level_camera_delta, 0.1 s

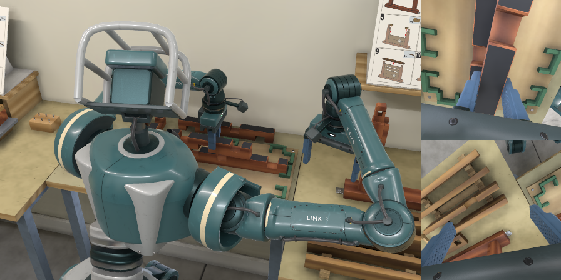R 269 714 876, 0 100 0, -81 0 58, 110. L -6 854 1175, -1 100 0, -34 0 -94, 30. Base. Camera 948, -1 58 81, 100 2 0

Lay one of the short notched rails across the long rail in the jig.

R500500500500500500500 L533499489500534500485 B500500500
